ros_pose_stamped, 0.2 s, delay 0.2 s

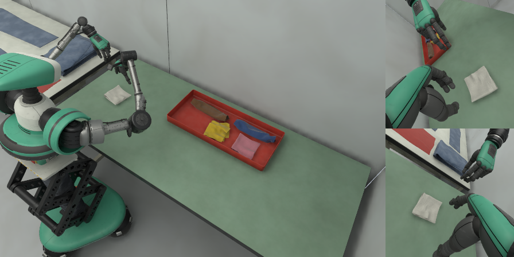R 528 -42 237, 8 -2 -100, 26 96 1, 96, tips 15 -12 123, 24 106 124, 6 106 125, -10 40 66, -22 39 60. L 587 174 236, 7 0 -100, 0 100 0, 28, tips 15 -25 124, 24 -68 126, 6 -68 125, -10 -40 66, -21 -39 59. Base. Camera -312 -1054 1274, 55 36 -76, 57 -82 3
right_pose: {position: {x: 0.5281, y: -0.0421, z: 0.2368}, orientation: {x: 0.132, y: 0.990, z: -0.002, w: 0.039}}
right_gripper: {position: 0.0960}
right_thumb: {thumb_x: 0.0148, thumb_y: -0.0124, thumb_z: 0.1229}
right_index: {index_x: 0.0240, index_y: 0.1063, index_z: 0.1240}
right_middle: {middle_x: 0.0061, middle_y: 0.1057, middle_z: 0.1247}
right_ring: {ring_x: -0.0097, ring_y: 0.0403, ring_z: 0.0658}
right_little: {little_x: -0.0216, little_y: 0.0385, little_z: 0.0600}
left_pose: {position: {x: 0.5866, y: 0.1742, z: 0.2360}, orientation: {x: 0.001, y: 0.999, z: -0.001, w: 0.036}}
left_gripper: {position: 0.0278}
left_thumb: {thumb_x: 0.0151, thumb_y: -0.0254, thumb_z: 0.1238}
left_index: {index_x: 0.0237, index_y: -0.0683, index_z: 0.1256}
left_middle: {middle_x: 0.0065, middle_y: -0.0679, middle_z: 0.1249}
left_ring: {ring_x: -0.0098, ring_y: -0.0404, ring_z: 0.0659}
left_little: {little_x: -0.0213, little_y: -0.0394, little_z: 0.0592}
base: {forward: 0.0000, left: 0.0000, turn_left: 0.000}

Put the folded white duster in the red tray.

right_pose: {position: {x: 0.5267, y: -0.0290, z: 0.2318}, orientation: {x: 0.128, y: 0.991, z: -0.005, w: 0.042}}
right_gripper: {position: 0.0768}
right_thumb: {thumb_x: 0.0148, thumb_y: 0.0000, thumb_z: 0.1244}
right_index: {index_x: 0.0240, index_y: 0.0893, index_z: 0.1257}
right_middle: {middle_x: 0.0061, middle_y: 0.0912, middle_z: 0.1257}
right_ring: {ring_x: -0.0097, ring_y: 0.0400, ring_z: 0.0663}
right_little: {little_x: -0.0221, little_y: 0.0383, little_z: 0.0601}
left_pose: {position: {x: 0.5902, y: 0.1715, z: 0.2276}, orientation: {x: 0.001, y: 0.999, z: -0.001, w: 0.036}}
left_gripper: {position: 0.0242}
left_thumb: {thumb_x: 0.0151, thumb_y: -0.0264, thumb_z: 0.1238}
left_index: {index_x: 0.0237, index_y: -0.0667, index_z: 0.1254}
left_middle: {middle_x: 0.0065, middle_y: -0.0669, middle_z: 0.1249}
left_ring: {ring_x: -0.0108, ring_y: -0.0404, ring_z: 0.0659}
left_little: {little_x: -0.0210, little_y: -0.0394, little_z: 0.0589}
